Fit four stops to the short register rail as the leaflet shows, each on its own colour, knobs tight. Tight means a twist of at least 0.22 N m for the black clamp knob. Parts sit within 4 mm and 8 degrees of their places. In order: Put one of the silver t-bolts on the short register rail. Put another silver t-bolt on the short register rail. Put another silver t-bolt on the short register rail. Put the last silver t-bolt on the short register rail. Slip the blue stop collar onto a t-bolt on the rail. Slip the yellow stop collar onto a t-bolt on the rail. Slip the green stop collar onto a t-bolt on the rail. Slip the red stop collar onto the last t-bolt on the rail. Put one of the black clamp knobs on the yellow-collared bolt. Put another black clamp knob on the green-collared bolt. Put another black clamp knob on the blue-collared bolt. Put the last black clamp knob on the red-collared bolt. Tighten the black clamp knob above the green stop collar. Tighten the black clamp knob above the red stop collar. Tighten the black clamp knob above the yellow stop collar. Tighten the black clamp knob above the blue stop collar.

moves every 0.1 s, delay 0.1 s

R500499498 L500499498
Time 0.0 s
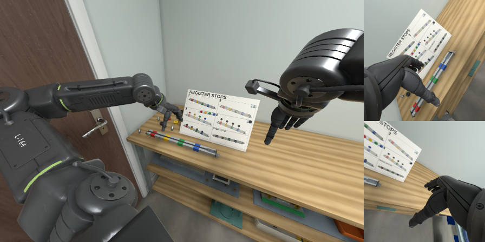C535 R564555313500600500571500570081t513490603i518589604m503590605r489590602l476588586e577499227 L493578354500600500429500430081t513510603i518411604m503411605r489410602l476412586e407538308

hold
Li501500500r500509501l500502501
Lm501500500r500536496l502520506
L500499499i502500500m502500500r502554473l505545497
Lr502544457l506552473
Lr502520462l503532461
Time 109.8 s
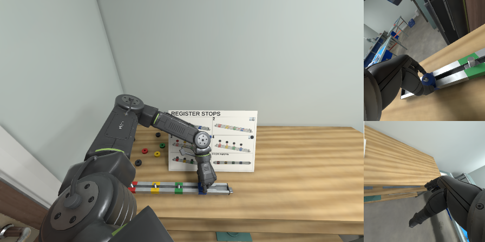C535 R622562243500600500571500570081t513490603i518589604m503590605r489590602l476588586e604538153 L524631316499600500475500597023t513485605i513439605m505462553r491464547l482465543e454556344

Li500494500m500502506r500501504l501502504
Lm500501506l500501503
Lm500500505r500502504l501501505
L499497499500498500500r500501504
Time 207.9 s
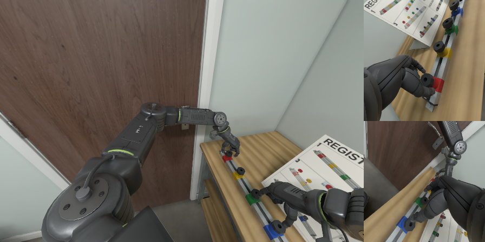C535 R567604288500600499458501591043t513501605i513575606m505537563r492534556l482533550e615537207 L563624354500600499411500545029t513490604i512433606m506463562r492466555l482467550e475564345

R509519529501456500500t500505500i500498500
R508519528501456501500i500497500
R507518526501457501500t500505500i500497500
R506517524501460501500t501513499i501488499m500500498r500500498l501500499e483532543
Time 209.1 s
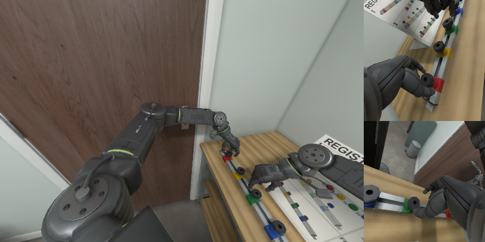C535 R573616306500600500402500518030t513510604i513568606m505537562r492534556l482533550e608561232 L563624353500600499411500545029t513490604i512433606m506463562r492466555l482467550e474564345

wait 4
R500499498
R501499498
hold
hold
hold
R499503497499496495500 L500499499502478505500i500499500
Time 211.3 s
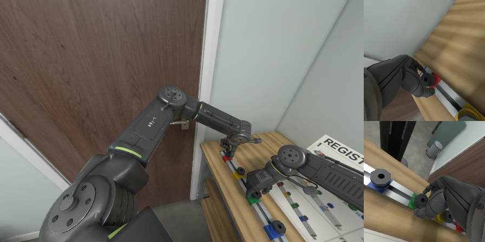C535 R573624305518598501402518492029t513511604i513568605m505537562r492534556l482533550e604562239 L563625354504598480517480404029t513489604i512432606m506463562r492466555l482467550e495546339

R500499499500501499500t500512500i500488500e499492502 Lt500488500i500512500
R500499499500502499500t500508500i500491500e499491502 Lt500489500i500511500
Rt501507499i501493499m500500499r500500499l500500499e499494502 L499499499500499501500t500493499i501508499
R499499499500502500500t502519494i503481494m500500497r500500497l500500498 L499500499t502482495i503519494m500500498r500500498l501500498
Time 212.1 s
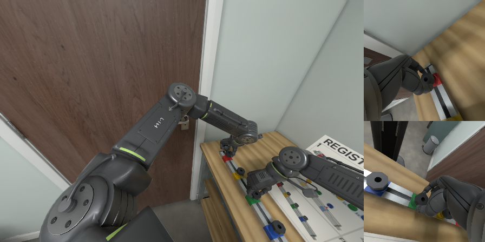C535 R573625305519598497403519514016t512520604i513560605m505537558r492534553l482533547e605558237 L563625354504598481520481404015t513480604i513442605m506463559r492466553l482467547e497544338

R501500500500564500500m500500497r500500498l500500498e511476481 L501500498500564499500m500500497r500500498l500500498e466506512
R501499500501566500500r500500498l500500498 L501500498500566499500t503470488i505530487r500500498l500500498
R501499500501566500500 L501500498500566499500t502472490i504528489m500500497r500500498
R501500500501566500500i506469487m500500498r500500498l500500498 L500500497500566499500t501474491i504526490r500500498l500500498
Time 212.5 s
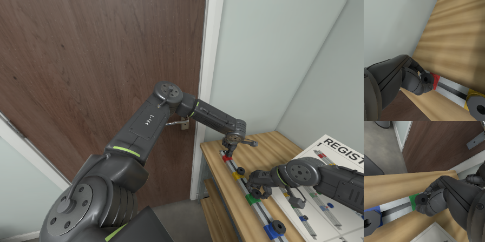C535 R573624305513598485439520577016t514520604i512560605m505537555r492534550l482534545e608547232 L563624354490598483449480416015t514480604i512442605m506463555r492466550l482467545e486545342

R501500499501566500500e486463508 L500500497500566499500t500476492i504524492m500500498r500500498l500499498
R501500499501566500500t502530488i506470488m500501498r500501498l500501498 L500500497500566499500i499524491m500499498r500499498
R502499499501566501500 L500500498500566499500t507471489i496530487
R502500499501567500500e493504512 L500500499500566499500i502530487l500499499
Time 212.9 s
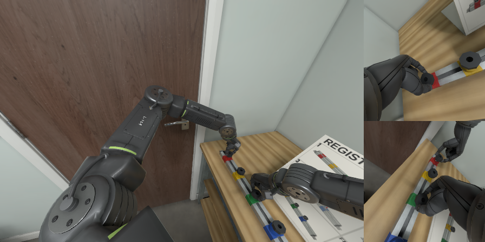C535 R573625305500598480500520598016t514520604i512559605m505537554r492534548l482534543e604538234 L563624353482598493408480467016t512480604i513441605m506463553r492466548l482466543e480549344

R501500499501567500500e498521512 L499500499500566499500t503473490i505526490r499499499
R501500499501567499500t501530488r500501499l500501500 L498500498499566499500t500476492i504524492
R501499498501567499500 L498500497499566499500t498478492i504523492e524522496
R501500498500567499500e478504528 L498500497499567500500t497479494i504522493r500499500
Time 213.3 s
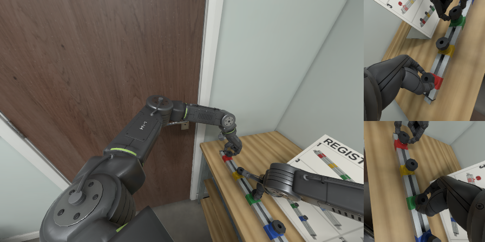C535 R573624305485598488575519564016t512520604i512559605m505538553r492535547l482535543e601542240 L563624354483598510415481548016t516480604i512441605m506462553r491465547l482465543e482559344

R500500497500564500500t502524492i504476492e468488531 L498500497499564499500t498483495i503518495e539511491
R500499497499548500500t501509498i501491498e471484524 L499500497499548499500t500494499i501507499
R499499498500528500500t501500500i500501500 L499499498500528500500t502500500i499500500r500501500
Rt501499500i500501500 Lt501501500i500499500
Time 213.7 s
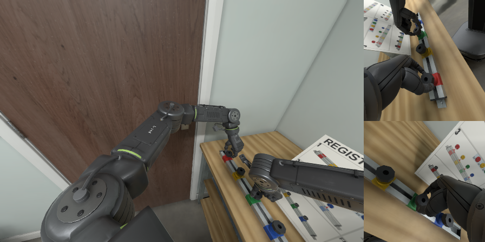C535 R574624305481598498597519514018t511519604i512560605m505538553r492535547l482535543e594539246 L563624354492598516454482587017t516481605i512441606m506462553r491464547l482465542e491561342

Rt501499500i500501500 Lt500501500i500498500
Rt501498500i500501500 Lt500502500i500498500
Rt501495500i500504500m500500501r500499501l500499501 Lt499505500i500495500m500500501r500500501l500500501
Rt501491500i500509500m500499504r500499504l500500502 Lt498508500i501492500m500501505r500500503l501502502
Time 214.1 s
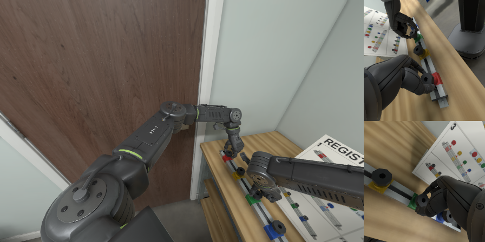C535 R573624305481598499598519508022t512516604i512563605m505538553r492535547l482535543e592538248 L563624354492598517459482590022t516484605i512437606m506462553r491465547l482465543e493561341

Rt501493500i501507500m500499506r500499503l500499503 L500499498t497507500i501494500r500501503l500501503
Rt501497500i501502500m500499506r500499506l501498505 Lt497504500m500500505r500501506l501502504
R500499499500497500500m500500505 L500499498500496500500t498501500m499500505l500501505
R501499498500478500500t500501500l500500502 L500499499500478500500e490494504
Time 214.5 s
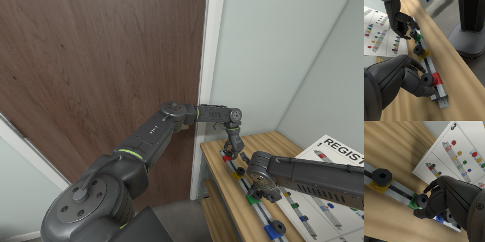C535 R573624305481598499598519509031t513510604i513569605m505536560r492533553l482533548e592538248 L563624354492598517459481589030t513490605i513431606m506463559r492466553l482467547e492561341

R500500498500457500500m500500502l500500501 L501499500500457500500i500501500m500500503r500500502
R499500498500442500500r500500501l500500501e529512474 L501499501500442500500
R499499499500436500500e533518470 L501499500500435500500
R499499499500434500500l500500501 L500499500500434499500
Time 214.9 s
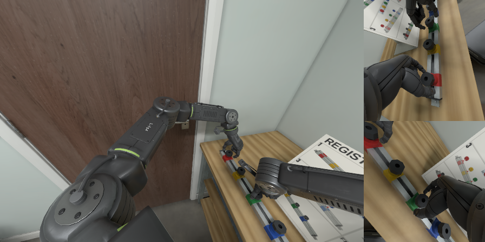C535 R573624305484598489583519552030t513510604i513568605m505536562r492533555l482533549e597538243 L563624354484598512422480560030t513490605i513432606m505463562r492466555l482468549e487558343

R499499499500433500500 L500499500499433499500l500500501
R498500499501433500500e517504477 L500499500499433499500e492477499
R498499499501433501500 L499498500499433499500e499483498
R499499499501433501500 L500499499500433499500e505491498
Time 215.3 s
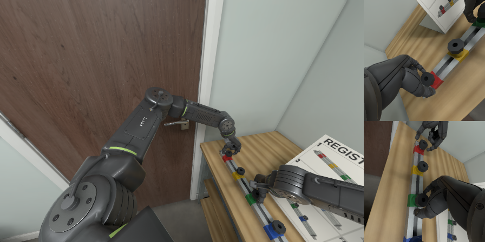C535 R573625304498598480513520597030t513510604i513568605m505536562r492533555l482533550e606542233 L563625354481598495404480479030t513490605i513432606m506463562r492466555l482468550e480549344

R499499499501433501500 L500499500500433499500e510498498
R499499500501433501500 L500498501501432499500
R499500499501433501500 L499498501501432500500
R498499498501432501500 L499498500501432500500e532497492
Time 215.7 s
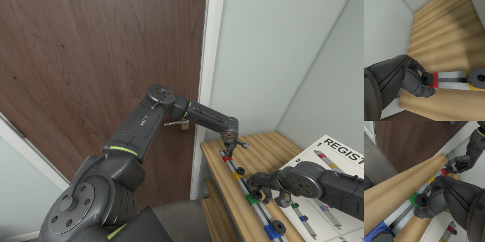C535 R573624305512598484441520578030t513510604i513568605m505536562r492533555l482533550e609550230 L563625354490598483447480418030t513490605i513432606m506463562r492466555l482468550e484548343

R498499497500432501500 L498499500501432500500
R498499497500432501500e487524523 L498499499500432501500e540494486
R498499497500436501500t500503500i500497500 L497499498500436501500t500497500i500502500e542490483
R499499498500455501500t500509500i500491500 L498499498500455501500t500492500i500508500
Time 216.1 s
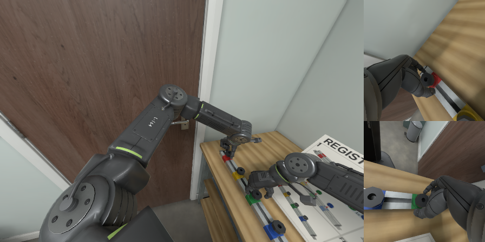C535 R573624304519598497403519514029t513511604i513568605m505536562r492533555l482533550e606559236 L563624354505598480520480404029t513490605i513433606m506463562r492466555l482468550e495545339

Rt500512500i500488500 Lt500488500i500512500
Rt500508500i500492500 Lt500489500i500508500
R499500499500499500500t500508498i501492498m500500499 L500499499500499500500t500492498i501509498l501500499
R499500499500502500500t501520494i503480494m500500498r500500498l500500498 L500499499500502500500t501481494i503521493m500500498r500500498l501499498
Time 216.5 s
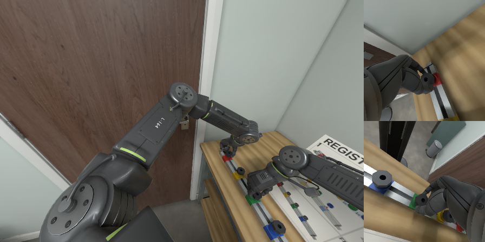C535 R573624304519598501402519494019t513518605i513561605m505536562r492533555l482533550e604560239 L563624354508598482539480410017t513481605i513440606m506463562r492466555l482468550e499544337

R500500500501507500500t503531488i505469487m500500497l501500498 L500499499500506500500t503471488i505531486m500500497
R500500501501526499500r500500497e507493491 L500499499500525500500t503470488r500500497l501500498e491496503
R500500502500549499500t503529490i504471489m500500497l501500498 L501499498500546500500t502470488i505531486m500500497l500500498
R500499503500566499500t502524493i504476492r500500498e512477480 L502499497500562500500r500500498e468503512
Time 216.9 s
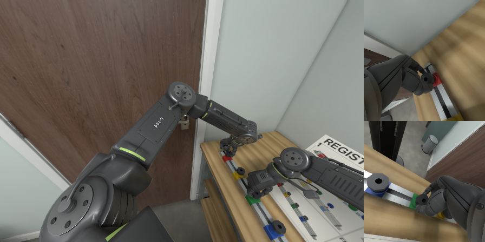C535 R573624305519598496404519518016t513520604i513559605m505536559r492533552l483533548e606559236 L563625354504598481517480403015t514480604i513442605m506463559r492466552l483467547e496543338

R501500503501573500500t502527490i504473490m500500497r500500498l500500498 L502499497500568500500m500500497r500500498l500500498
R502500503501573500500t503530488i504470488r500500498l500500498e501458490 L501499498500568499500t502472489i504529487r500500498
R502500501501571501500t504531487i500469486m500500497r500500498 L501499498500567499500t502474490i504527489m500500497r500500498l501499498
R502499500501569500500t507532487r500500498l500500498e487457506 L501499498500566499500t502475491i503526490r500500498
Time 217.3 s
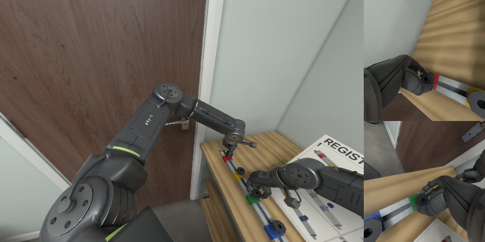C535 R573624306510598483449520584015t511520604i516558605m505536556r492533550l482533545e608546232 L563625354488598484443480420015t513480604i515441605m506463556r492466550l482467545e485545342

R503500500501569500500m500500498e487472509 L501499498500565499500m500500498r500499498l500499498
R503500499501570500500t506532487m500501498r499501499l500501499 L501499498500566499500t502476492m500499498
R503500499501573499500e490500515 L500499498500567499500t501476492
R502500498501575499500t506531487i502471487r500501499l500501499e492515518 L499499498500569499500
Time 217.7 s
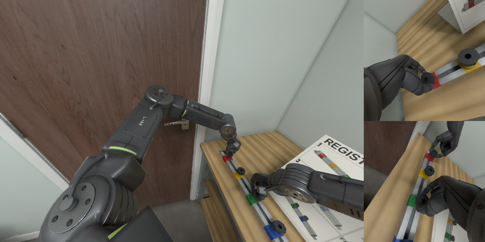C535 R573624305494598481526520594016t513520604i515558605m505537553r492534548l482534544e604539235 L563625354480598497404480482016t515480604i514441605m506462553r492465548l482466544e480551344

R502500498501576499500 L499499497499570499500i502525490r500499499l500499499
R501500497501576499500t506530488i503472488r500501499l500501499e482512527 L498500497499571499500
R500500497500575499500t504528490i503473490e470496533 L498500496498572499500t500477492i504524491e531522494
R499499497500561499500t501514497i503487497e468486529 L498499496499558499500t500489497i502512497e531513492
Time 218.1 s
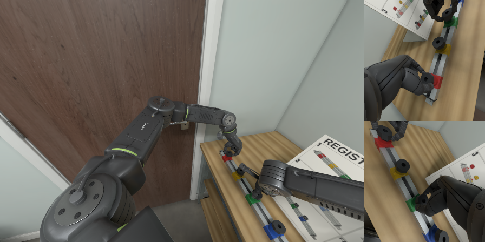C535 R573625306483598491585519550015t516520604i512558605m505537553r492535548l482535543e601543240 L563625354483598510415480550016t515480604i512441605m506462553r492465547l482465543e482558344

R499499497500538499500t498500500i501500500r500499500l500499500 L499499497499536499500t500501500i500500501r500501501l500501501e522505494
Rt498498500i501501500 L500499498500516500500i500499500
R499499498t499498500i501501500 L500499498t500501500i500499500
Rt500498500i501501500 Lt500501500i500499500
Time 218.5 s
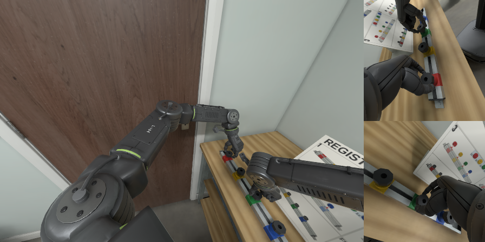C535 R573625305482598499598518509019t514518604i514561605m505537553r492534547l482534543e593539248 L563625353489598515443482580019t515483604i512439605m506462553r492466548l482466544e489561342

Rt500497500i501502500 Lt499503500i500497500
Rt499491500i499509500m500499504r500500502l501499502 Lt499509500i501491500m500501504r500500502l501501502
Rt499493500i499509500m500500505r500500504l501499504 Lt498508500i501493500m500500505r500500503l501501503
Ri499506500m500500506 Lt498504500m500500505l500501502
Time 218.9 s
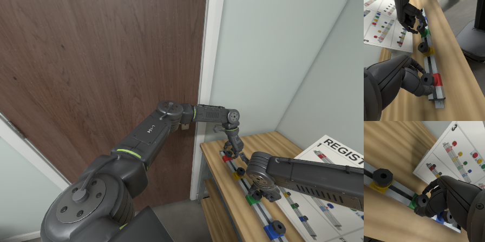C535 R573625305481598498598519509029t513511605i514568605m505537556r492534549l482533545e593539248 L563625354489598515443482580029t514489604i512432606m506463556r492466550l482467545e489561342

Ri499500500m500500505 Lm500500505l500500501
Rm500500504r500501503l500500501 L500499497r500500502l500500501
R500499499500501500500m500500503r500500504l500500501 L501499497m500501503
Rt500501500l500500501 Li500501500l500500501
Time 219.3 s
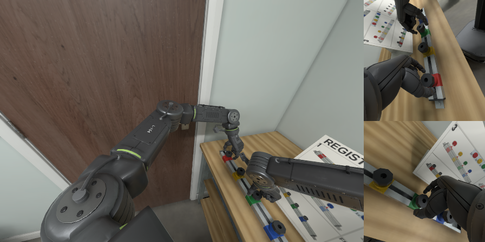C535 R573625305481598498598519509030t513510604i513568605m505537561r492534553l482533547e593539248 L563625353489598515443482580030t513490604i513431606m506463561r492466552l482467547e489561342

Rl500500501 Lm500500501r500500502l500500501
Rl500500501 Ll500500501
Rl500500501 Ll500500501
Rl500500501 Lr500500502l500500502
R500500498500494500500l500500501 L499499499500495500500
R500500497500472500500l500500501 L499499500500475500500
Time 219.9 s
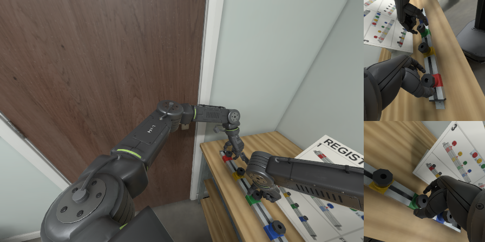C535 R573625305481598498598519508030t513511604i513568605m505537562r492534555l482533549e592539248 L563625353489598515443482580030t513490604i513432606m506463562r492466555l482467549e490561342

R500500496500449501500e522502478 L500499502500452500500
R499499497500432501500e534514467 L500498502500436500500
R499499498500426501500 L500498501500430500500
R499499499501424500500 L500498500500429499500e489468500
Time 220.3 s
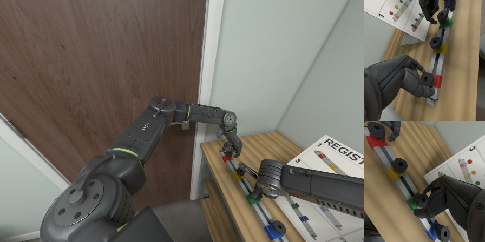C535 R573625305484598487578520560030t513511604i513568605m505537562r492534555l482533550e599540242 L563625354482598508410480539030t513490604i513432606m506463562r492466556l482467550e484558343

R499499499501424500500 L500498500500428499500e498468497
R498499499501425500500 L500498499500429499500e501483498
R498498499501426501500e513514484 L499498500500430499500
R499498500501427501500 L500498501500430499500
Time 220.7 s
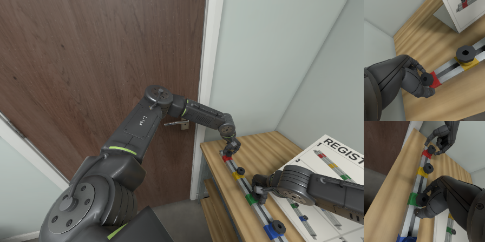C535 R573625304502598479492521598030t513511604i513568605m505537562r492534555l482533550e607543232 L563625354482598490415480452030t513490604i513432606m506463562r492466556l482467550e481548344

R499499500501427501500 L500499502501430499500
R499499499501426502500 L500499501501429499500
R498499498501424502500e497540512 L498499500501428500500e538494489
R498499497501423502500e489528522 L497499499500428501500
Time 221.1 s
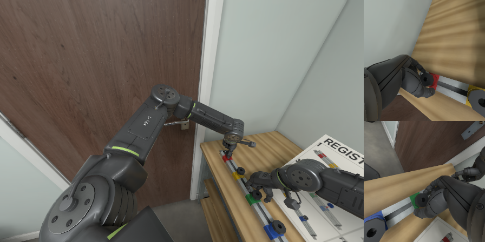C535 R573625305516598488421521558029t513511604i513568605m505537562r492534555l482533550e609556231 L563625354496598480476480405030t513490604i513432606m506463562r492466556l482467550e488547342

R498499497501425502500t500502500i500498500 L497498499500430501500t500498500i500502500e543491483
R498499497500446501500t500508500i500492500 L498498498500449501500t500492500i500508500
Rt500512500i500488500 Lt500488500i500512500
R499499499500490500500t499511500i500489500 L499499498t500488500i500508500
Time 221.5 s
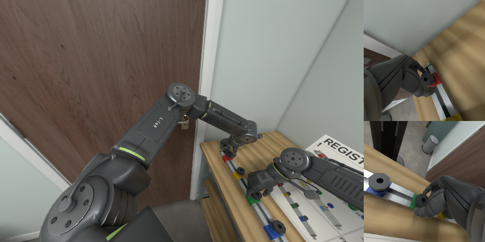C535 R573625304519598500402519498023t513515605i513563605m505537562r492534555l482533550e605560237 L563624354508598482535480409023t513486605i513437606m506463562r492466556l482467550e497545338

R499499499500499500500t500506499i501493499 L499499498500499501500t500501500i500502500
Rt502518495i503482494m500500498r500500498l500500498 L499500499500502500500t501491498i502513497r500500499
R500500499500505500500t504529489i505471488m500500497l501500498 L500500499500505500500t502478493i504526491m500500497r500500497l501500498
R500500501500524499500t504531487i505470487r500500497 L500500499500522500500t503467487i505533485
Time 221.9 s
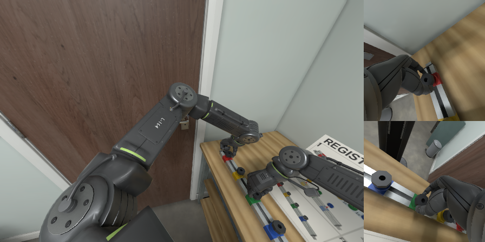C535 R573624304518598500402518496016t513520604i513559605m505537560r492534554l482533548e604560238 L563624354508598482537480409017t513482605i513442606m506463561r492466555l482467549e499545337

R500500502500547499500t503533486i505468486m500500497l501501498e511488484 L501499498500544500500e482494506
R500500504501565499500i506468486r500500498l500500498 L502499497500561500500t503467487i504533485m500500497r499500498l500500498e469503512
R501499504501572500500t503532487m500500497r500500498l500500498 L502499497501568499500r499500498
R501500504501573500500t503531487i504469486r500500498l500500498 L502500497500568499500t503468487i505533485m500500497r500500498l500500498
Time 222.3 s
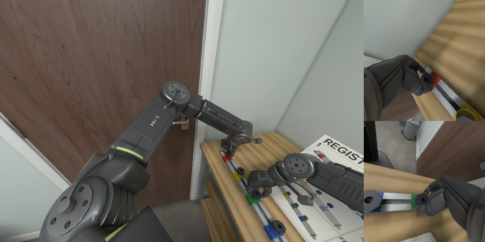C535 R573625305517598489419520554015t513520604i514558605m505537557r492534551l482533546e608555233 L563625354496598481481480404016t513481604i514442605m506463557r491466552l482467547e491545341

R501499503501571500500t503529489i504472489m500500498r500500498e492452500 L501500498500567499500t502472489i504530487m500500497r500500498l500499498
R501500501501569500500t503528490i503474490m500500498r500500498l500500498e488458506 L501500498500566499500t502474491i504528489r500500498
R502499500501569500500t503528490i503476491m500500498r499500498l500501498e488471508 L500500498500565499500t500476492i504526490m500500498r500500498l500499498
R502499500501570500500t502527491i503477492m500500498r499501498 L500500498500565499500t500477493i504525491m500499498r500499498
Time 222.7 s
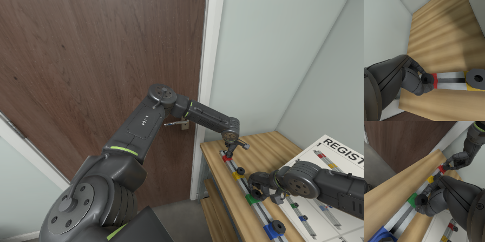C535 R573625306503598480484520597016t511519604i515558605m505537555r492534549l482534544e606541233 L563625353484598489419480445016t514481604i517442606m506463554r492466550l482466545e482548343

R502500500501572500500t505527491i501476491m500501498 L500500498500567499500t500478493l500499498
R502499500502574499500t505526491e491513518 L500500498500569499500t507471489i495531485
R502500499501576499500t505525492i504478492r500501499l500501500 L499500498500571499500i504531486r500499499
R501500498501576499500i504479493e482513527 L499499497499571499500t503472490i505528489
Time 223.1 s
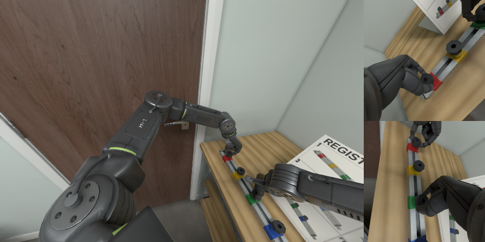C535 R573625306488598485562520576017t512519604i512558605m505538553r491535548l482535543e603543238 L563625354480598504404480519016t515481604i512442605m506462553r492465548l482465543e480556344

R500499497500576499500t504524493r500501499e470495533 L498500497499571499500t500474491i505526490e530520494
R499499498500563499500t502513497i500489497e468487530 L498499497499560499500t499486497i502514497
R499499499500541499500t501500500i499500500r500499500l500499500e475487521 L499499498499538499500t499500500i500501500
R499499499t502499500i499501500 L499499498500518499500t499501500i500499500
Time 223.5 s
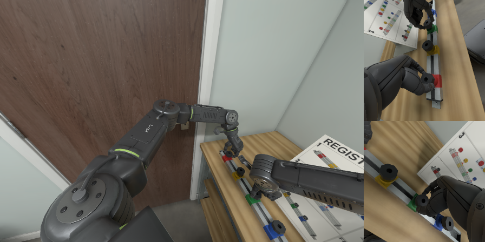C535 R573625306482598497597519514018t510518604i513559605m505538553r492535547l482535543e594540247 L563625353488598514438482577018t516482605i512441606m506462553r492464547l482465543e488561342

Rt502498500 L500499498500506500500t499501500i500499500
Rt501498500i499501500 Lt500501500i500498500
Rt501497500i500502500 Lt500502500i500498500
Rt501492500i500509500m500499504r500500503l500500502 Lt499508500i501492500m500501503r500500502l500501503
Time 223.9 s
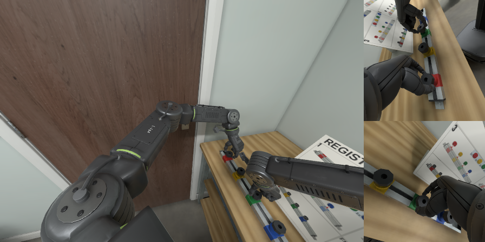C535 R573625306482598498598519509021t512516604i512561605m505538553r492534547l481534543e592539248 L563625353489598514443482580021t516484605i512439606m506462553r492464547l482465543e489561342

Rt501493500i500509500m500498506r500499503l501499503 Lt498507500m500502506r500501503
Rt500496500i500506500m500498506r500500506l501498503 Lt498504500m500502506l501502505
Ri500501500m500500505r500500504l501499504 Lt498501500m500500505r500502503l500500503
R500500498500485500500i500499500m500501504r500500503 L500499499500485500500m500500504r500502503
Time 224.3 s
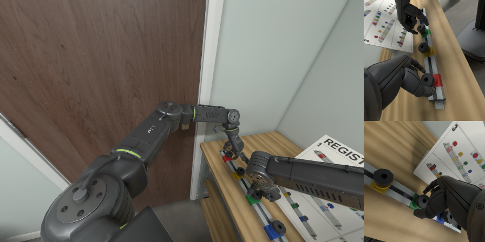C535 R573625306481598498598519509030t512510604i513569605m505536559r492533552l482533546e592539248 L563625353489598515443482580029t514490605i513432606m506464559r492465550l482467547e489561342

R500500496500461501500t500501500r500500502l500500503 L500500500501463500500l500500501e482491505
R499500496500439501500r500500502e530508471 L500499501501443500500r500500502l500500501
R499499496500428500500m500500501e536517465 L500499500500433500500r500499503l501501502
R499499498501425500500l500500501e532517466 L500498500499429499500r500500501l500500501
